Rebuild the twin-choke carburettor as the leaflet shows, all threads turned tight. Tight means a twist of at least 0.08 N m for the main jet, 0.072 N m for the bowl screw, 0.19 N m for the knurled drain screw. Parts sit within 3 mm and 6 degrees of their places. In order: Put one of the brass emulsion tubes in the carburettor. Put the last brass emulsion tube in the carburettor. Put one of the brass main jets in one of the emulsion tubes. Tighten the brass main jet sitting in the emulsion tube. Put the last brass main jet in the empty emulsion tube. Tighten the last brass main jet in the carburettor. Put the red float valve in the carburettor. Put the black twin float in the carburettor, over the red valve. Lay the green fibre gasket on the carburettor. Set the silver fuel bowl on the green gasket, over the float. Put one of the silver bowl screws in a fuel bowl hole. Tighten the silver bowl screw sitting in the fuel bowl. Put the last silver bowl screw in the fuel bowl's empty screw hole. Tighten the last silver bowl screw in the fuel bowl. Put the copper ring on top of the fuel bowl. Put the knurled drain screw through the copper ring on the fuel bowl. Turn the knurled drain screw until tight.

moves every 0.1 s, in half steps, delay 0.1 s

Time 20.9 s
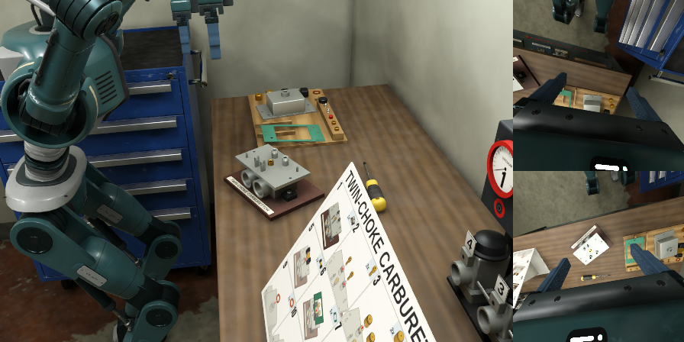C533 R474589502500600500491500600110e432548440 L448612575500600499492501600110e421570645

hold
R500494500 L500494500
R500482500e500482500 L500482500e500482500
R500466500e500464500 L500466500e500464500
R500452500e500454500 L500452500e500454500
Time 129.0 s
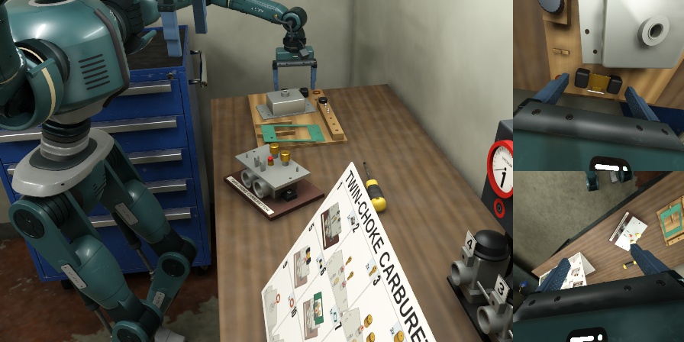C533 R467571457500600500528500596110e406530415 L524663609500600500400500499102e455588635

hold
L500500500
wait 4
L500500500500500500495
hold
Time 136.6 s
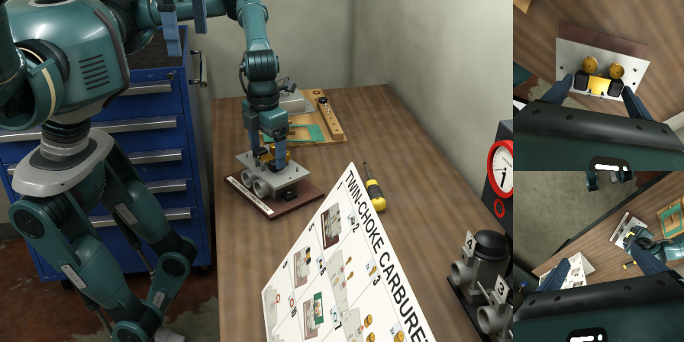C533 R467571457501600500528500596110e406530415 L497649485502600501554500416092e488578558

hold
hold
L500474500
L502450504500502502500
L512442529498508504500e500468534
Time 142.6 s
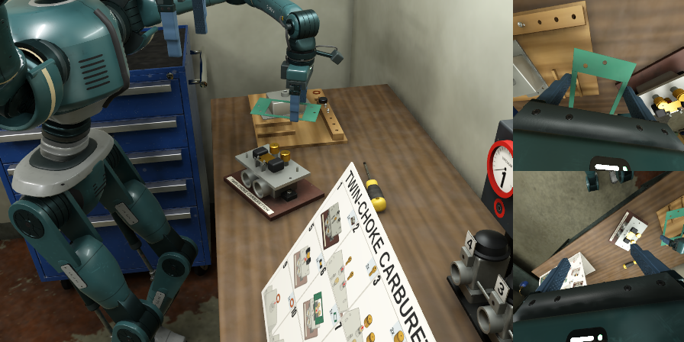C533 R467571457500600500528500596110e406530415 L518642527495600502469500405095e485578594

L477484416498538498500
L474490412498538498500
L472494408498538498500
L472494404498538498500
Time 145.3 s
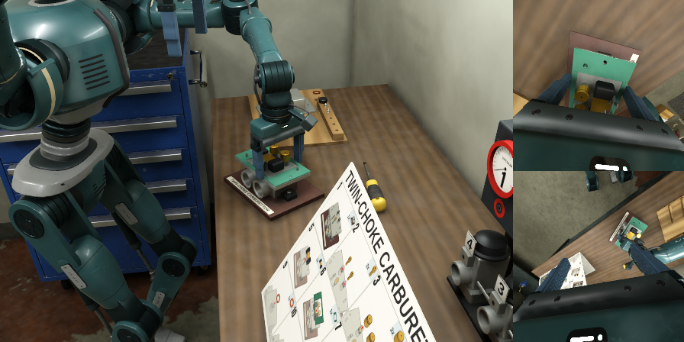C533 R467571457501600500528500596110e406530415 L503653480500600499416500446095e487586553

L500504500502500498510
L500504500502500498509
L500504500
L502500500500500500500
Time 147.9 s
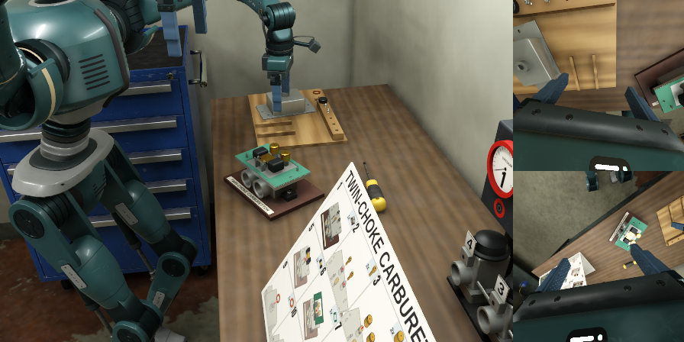C533 R467571457501600500528500596110e406530415 L510642547500600500478500402104e476578614

L507508605500468500500
L507508605500466500500
L507508603500466502500
L508512593500472502500
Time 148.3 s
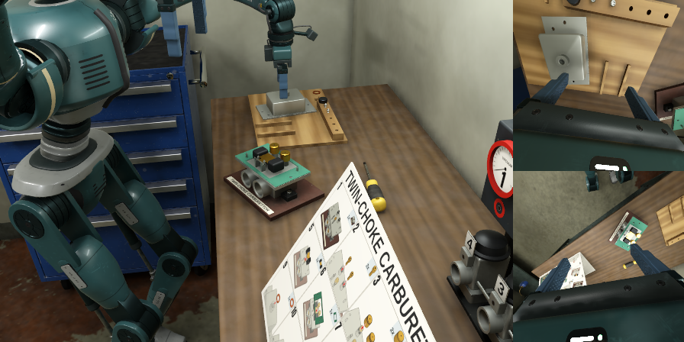C533 R467571457501600500528500596110e406530415 L512643569501600500503500400104e464581628

L507520577502478500500
L505528548502484500500
L503530520
L502520506500498500500
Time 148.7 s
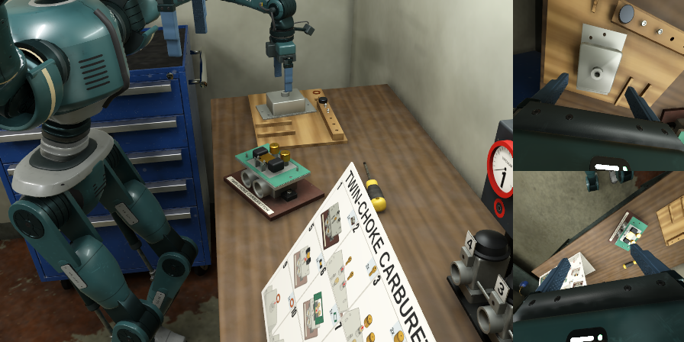C533 R467571457501600500528500596110e406530415 L513647586500600500520500402104e456584634

hold
hold
hold
hold
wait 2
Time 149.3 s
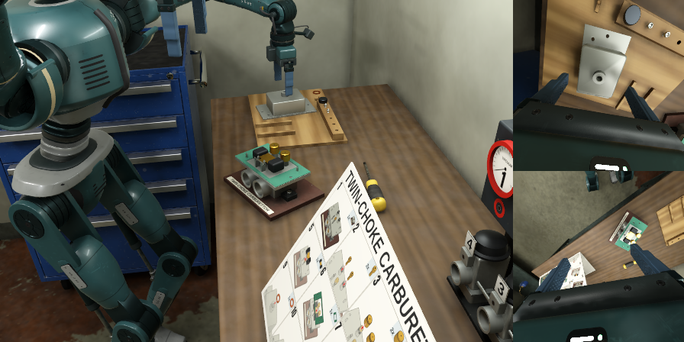C533 R467571457501600500528500596110e406530415 L514650586500600500521500402104e456585634

L504518500
L508536501e510502493
L508544501e510502493
L504538500e506500494
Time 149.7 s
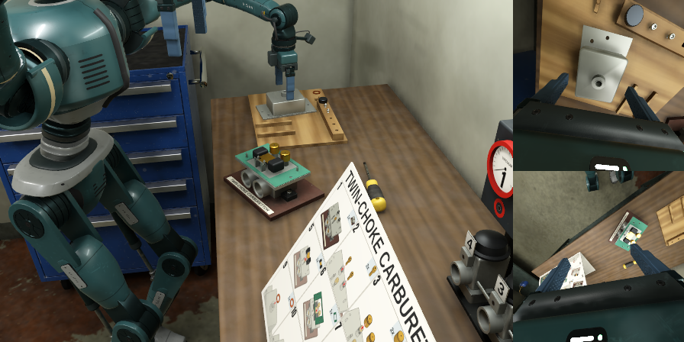C533 R467571457501600500528500596110e406530415 L515655586500600500521500402104e457585634

L500532500e506506496
L500528500
L500518500
hold
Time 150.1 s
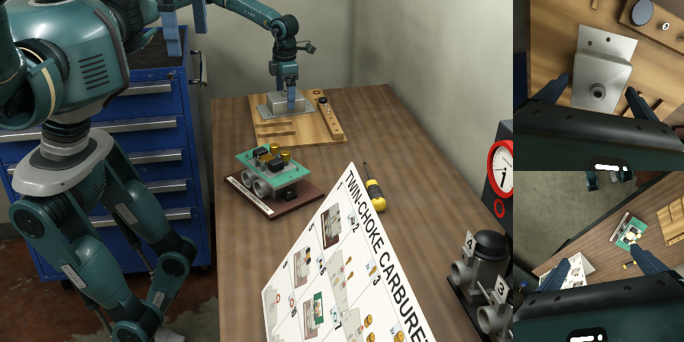C533 R467571457501600500528500596110e406530415 L515662586500600500521500402104e459586632

hold
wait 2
L500500500500500498460
L500500500500500498460
L500500500500500500460
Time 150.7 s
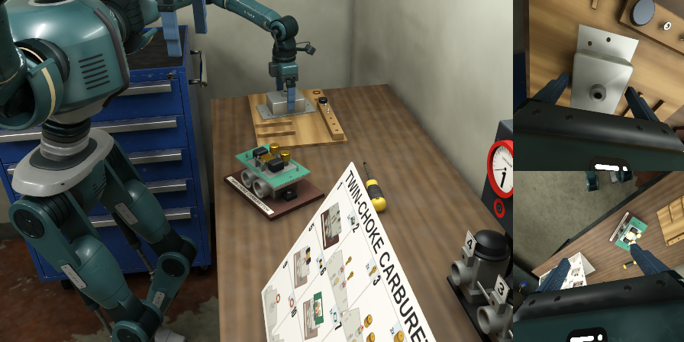C533 R467571457501600500528500596110e406530415 L515662586501600500521500402094e458586633

L500500500500500500460
L500500500500500500460
L500500500500500500490
L500500500500500500490
L500500500500500500490
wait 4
L500474500
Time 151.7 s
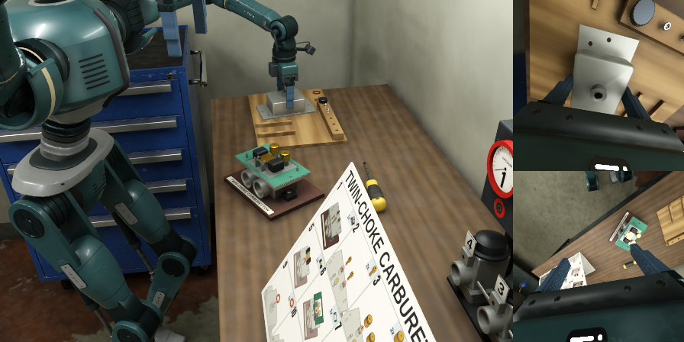C533 R467571457501600500528500596110e406530415 L515662586500600500521500402084e458586633

L498448494
L496430472500510500500
L493426447500520500500
L491442427500530500500
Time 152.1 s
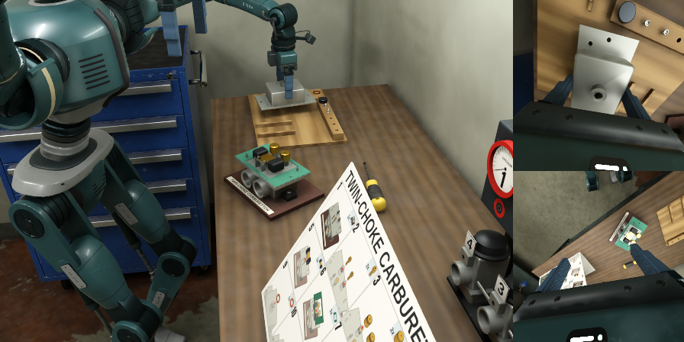C533 R467571457501600500528500596110e406530415 L514651583501600500516500401084e458585633

L489464415500534500500e536478468
L486478409500536502500
L488480407500536500500
L486482403500534500500
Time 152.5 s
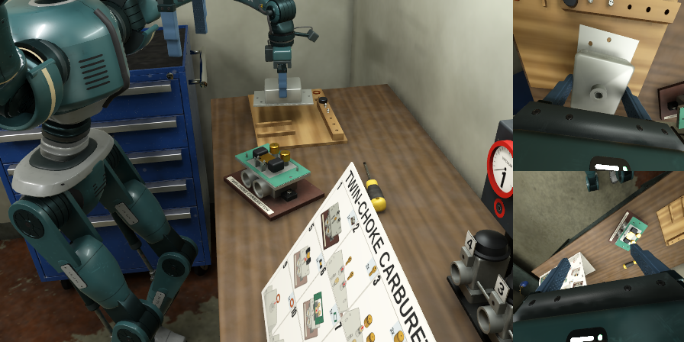C533 R467571457500600500528500596110e406530415 L511643565500600500491500400084e465580626

L486480399500534500500
L486480401500534500500
L486478399500534500500e545480427
L484478401500532500500e539478426
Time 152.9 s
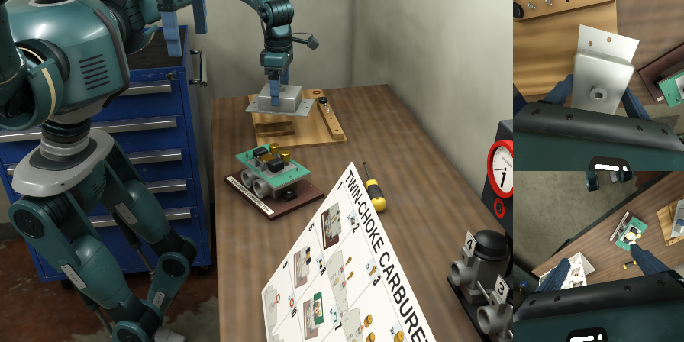C533 R467571457500600500528500596110e406530415 L508639543500600501466501406084e476578614

L484478399498534500500e535480422
L487480397498534500500
L487478397500534500500
L484480401500532500500
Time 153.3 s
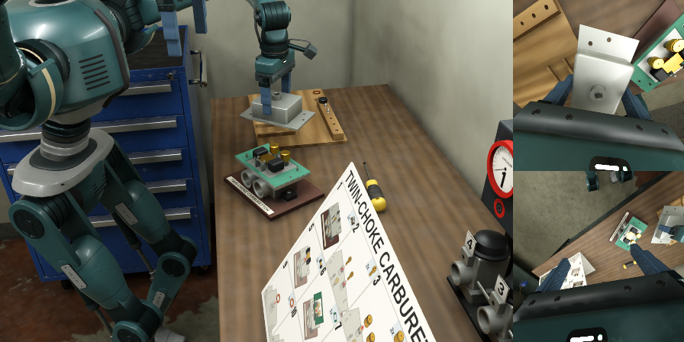C533 R467571457500600500528500596110e406530415 L505635522500600500444500417084e484574596

L484482399498532500500
L486486399500532500500
L486486399500532500500
L486494407500530500500
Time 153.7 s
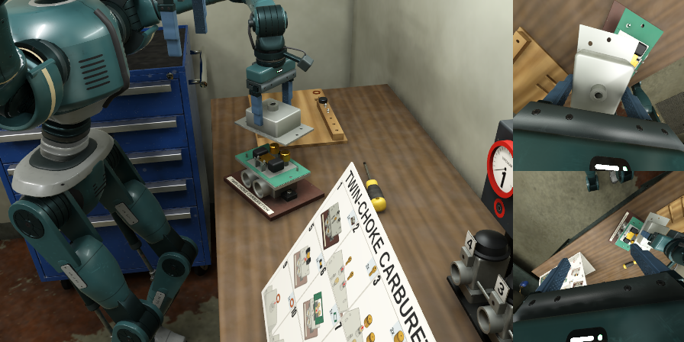C533 R467571457500600500528500596110e406530415 L501632500500600501425500433084e488572577

L487502423498526500500
L493516453498516500500
L497524480
L500520496500502500500
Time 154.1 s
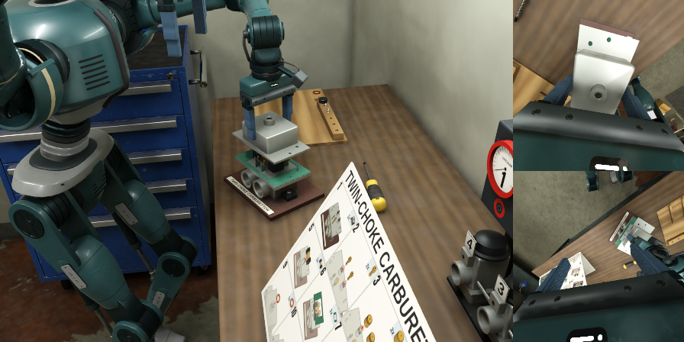C533 R467571457501600500528500596110e406530415 L499634486500600500416500446084e488574561

hold
hold
hold
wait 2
L500512500
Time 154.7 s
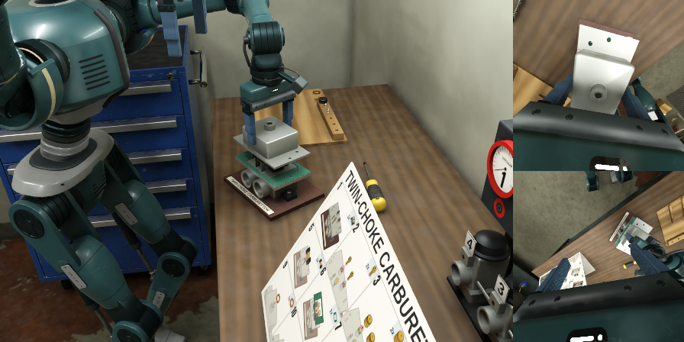C533 R467571457500600500528500596110e406530415 L499635486500600500416500446084e488575560

L502524502
L500528502
L500526500500500498500
L500524500
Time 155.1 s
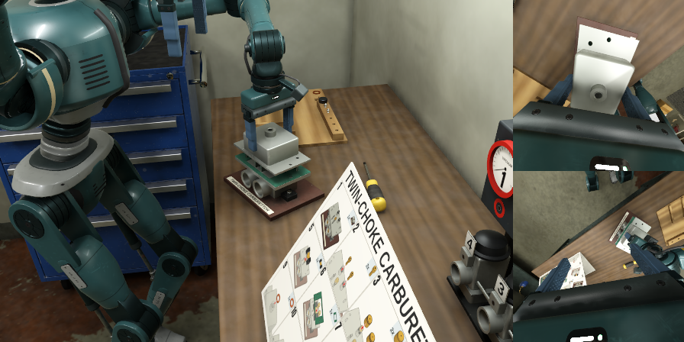C533 R467571457500600500528500596110e406530415 L499640486500600500416500446084e488577561

L500524500
L500524500
L500522500
L500512500
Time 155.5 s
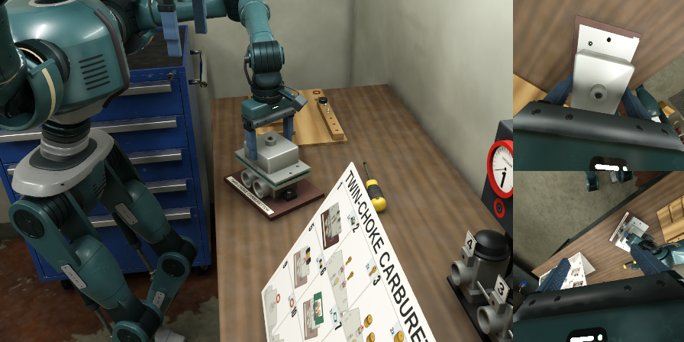C533 R467571457500600500528500596110e406530415 L499646486501600500416501446084e488580560

L500504500
hold
hold
L500502502502500500512
hold
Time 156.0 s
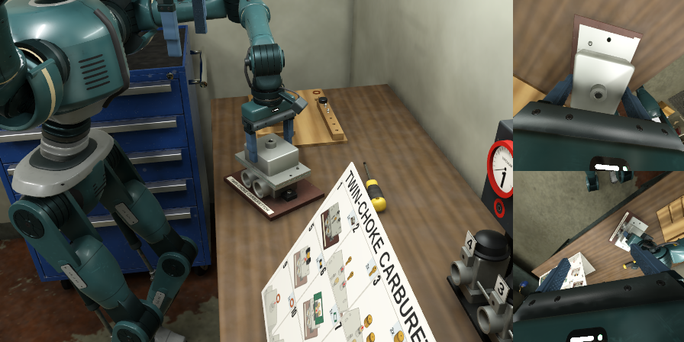C533 R467571457501600500528500596110e406530415 L499646486500600500416500446084e488581560

hold
hold
hold
hold
L500472500e498478500
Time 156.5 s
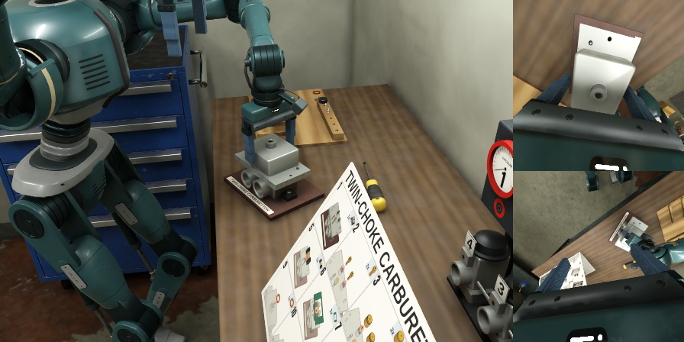C533 R467571457501600500528500596110e406530415 L499647486500600501416501446096e488581560

L502444502500498500500
L513430523500490500500
L525436550500480500500
L537458573498470500500
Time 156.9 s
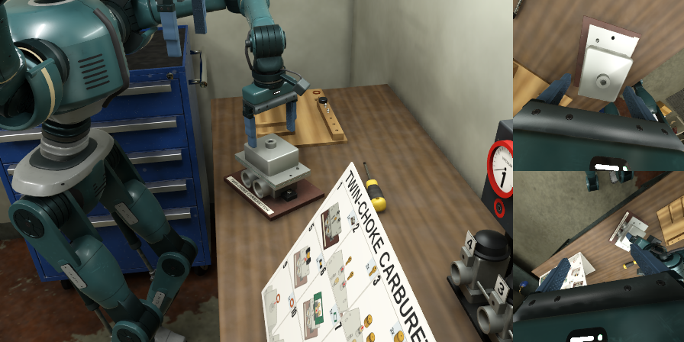C533 R467571457501600500528500596110e406530415 L501636490501600501418501442096e488575562

L545486583498466500500
L548506589500464500500
L548512589502464500460
L548520591500464500460
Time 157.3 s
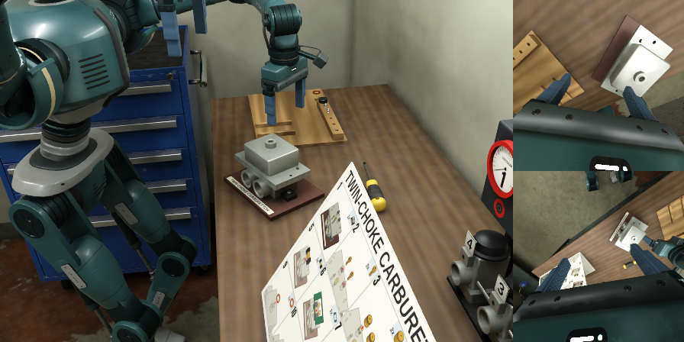C533 R467571457501600500528500596110e406530415 L511633507501600500436501423096e488573577

L548526591500466500460
L550530593500468500460
L548528589500468500460
L548528589500468500460e485510549
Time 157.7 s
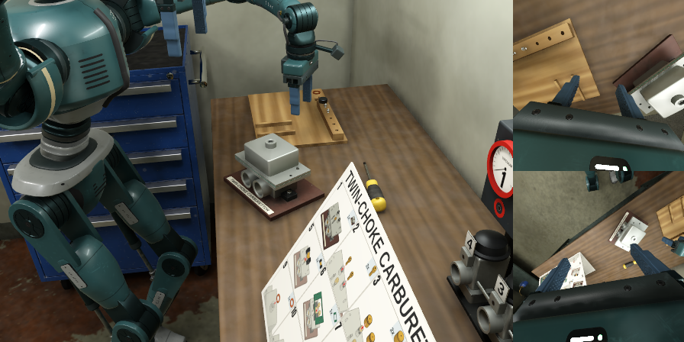C533 R467571457501600500528500596110e406530415 L522638527500600500457500410063e486576592

L548528591500468500464
L548528589500466500500
L548528589500466500500
L548528589502468500500
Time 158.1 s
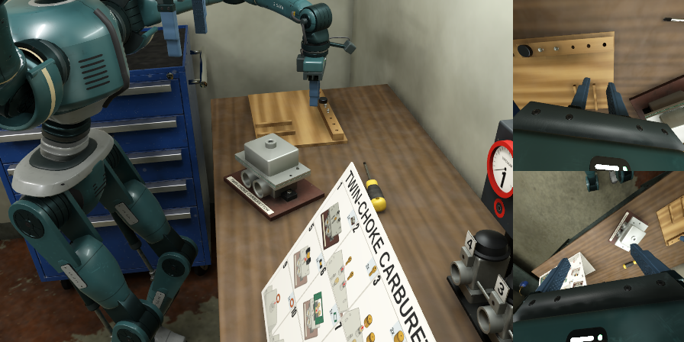C533 R467571457501600500528500596110e406530415 L532644546500600500481500402027e483579601

L546528587502470500500
L541532577500472498500
L534534564500476498500
L522536539500486500500
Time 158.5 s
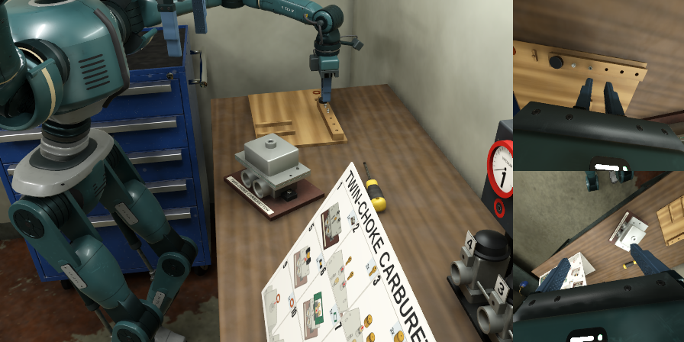C533 R467571457501600500528500596110e406530415 L542651564500600500503500400022e481583606

L509534517500494500500
L502522502
hold
hold
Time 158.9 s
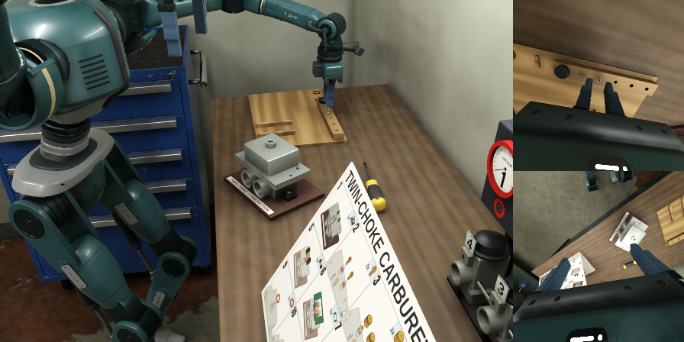C533 R467571457501600500528500596110e406530415 L544657567500600500507500400022e481586606

hold
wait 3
L500512500
L500524500
L500528500
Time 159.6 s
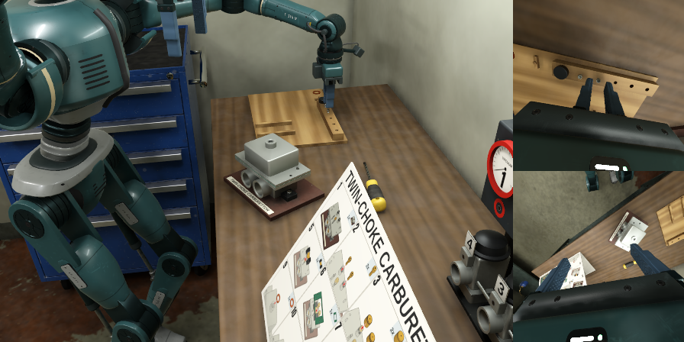C533 R467571457501600500528500596110e406530415 L544658567500600500507500400022e481587606

L500522500
L500512500
hold
hold
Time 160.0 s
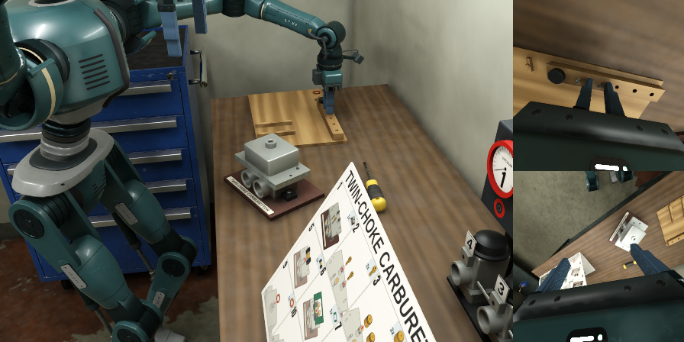C533 R467571457501600500528500596110e406530415 L544662567500600500507500400022e481589605

L500500500
hold
hold
hold
L500500500500500500478
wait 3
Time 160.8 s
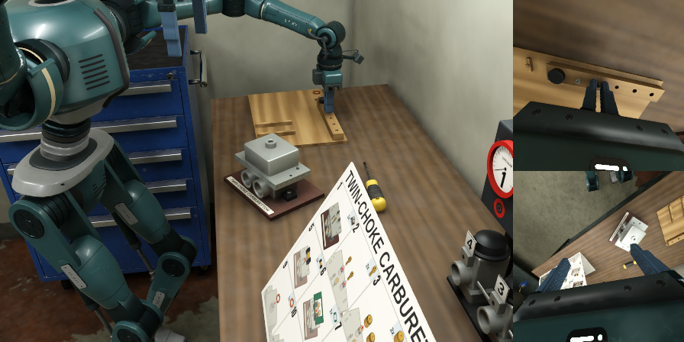C533 R467571457501600500528500596110e406530415 L544662567500600500507500400008e481589605

hold
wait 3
L500472500
L498442496
L491422477500496500500e498462502
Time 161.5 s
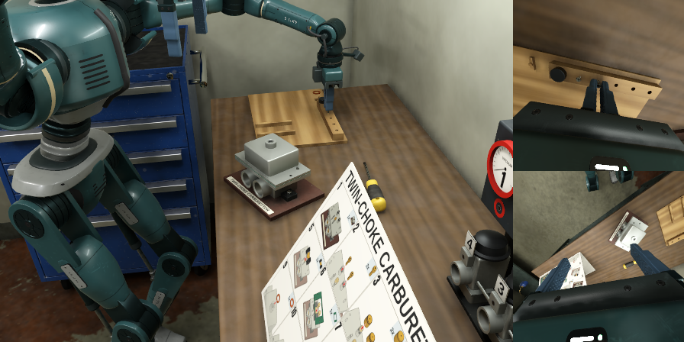C533 R467571457500600500528500596110e406530415 L544658567500600500507500400008e481588605

L483420453500490500500e503460492
L475436426500484500500e507466480
L470458410500482500500e512476469
L466472402500482500500e515480461
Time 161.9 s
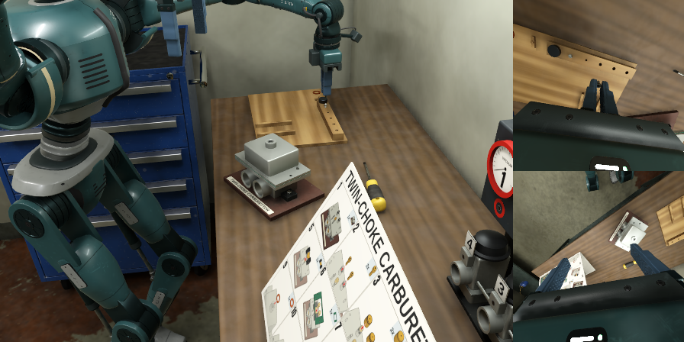C533 R467571457501600500528500596110e406530415 L540644556500600500516500401008e481580604

L465474398500480500500
L465476398500482500500
L466476400500482500500
L464476399500484500500
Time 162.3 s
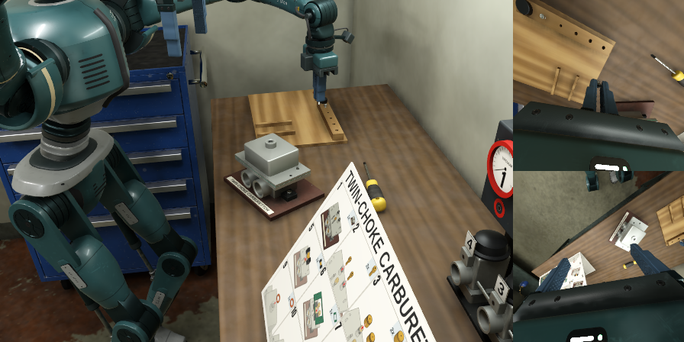C533 R467571457500600500528500596110e406530415 L532638534500600500529500404008e485576594

L464478399500484500500
L465476398498484500500
L465476398498484500500
L466480400500484500500
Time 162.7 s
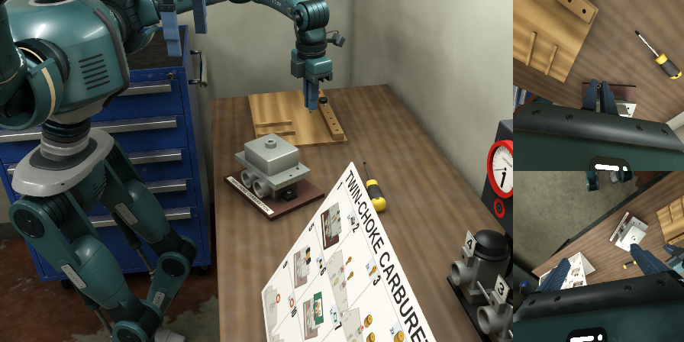C533 R467571457500600500528500596110e406530415 L523632510500600500542500409008e488573577

L465482398500484500500
L463488395498484498500
L465498398498484498500
L465510398500484500500e482502405
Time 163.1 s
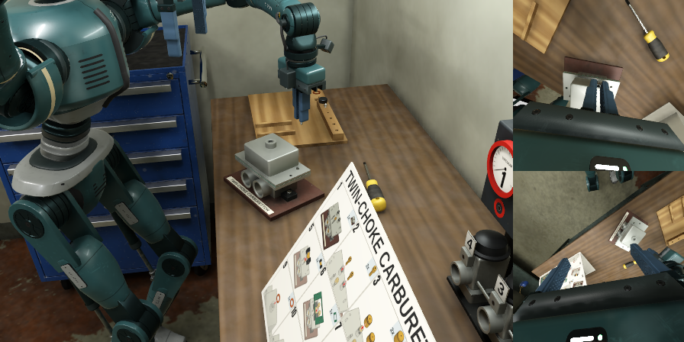C533 R467571457501600500528500596110e406530415 L516630491500600500551500414008e487572563

L466522404500484500500
L475542424500488498500
L483560451498492498500
L493560478
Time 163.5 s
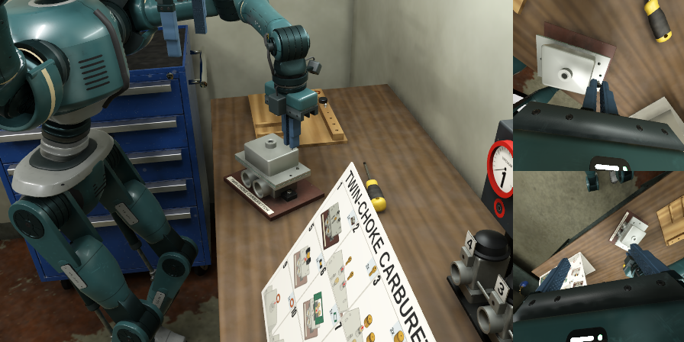C533 R467571457501600500528500596110e406530415 L509637472500600501559500420008e483574544

L498544494
L500524500500500500500
hold
hold
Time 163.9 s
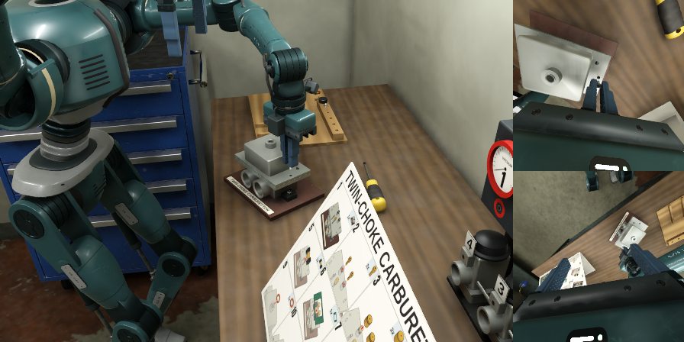C533 R467571457501600500528500596110e406530415 L509645471500600500560500420008e483580541

hold
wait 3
L502514500
L502526502
L500528500
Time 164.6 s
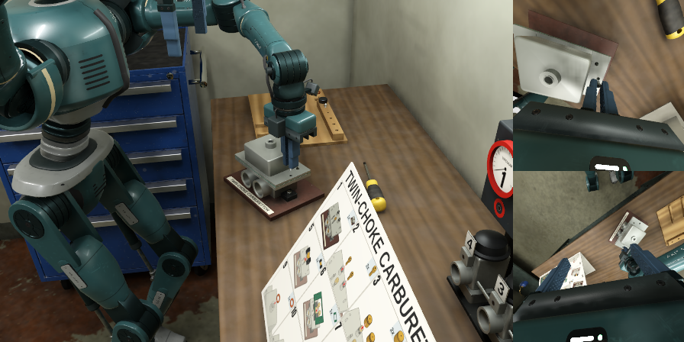C533 R467571457501600500528500596110e406531415 L509647471500600500560500420008e483581541

L500520500
L500510500
hold
hold
